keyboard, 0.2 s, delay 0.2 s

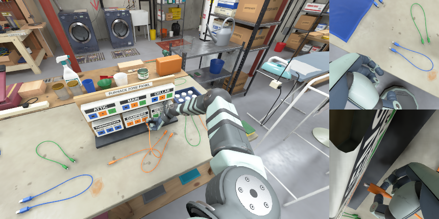R -110 613 524, -100 5 -7, 6 99 -15, 4, tips 15 26 91, 16 47 91, 5 38 54, -8 36 47. L -519 340 -11, 71 59 38, 68 -72 -16, 22, tips 13 -15 91, 14 -63 91, 5 -37 63, -8 -34 56. Base. Head -43 43. Camera 685, 0 68 73, 100 0 0

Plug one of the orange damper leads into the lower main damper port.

R> a1 w2 x4 L> x1
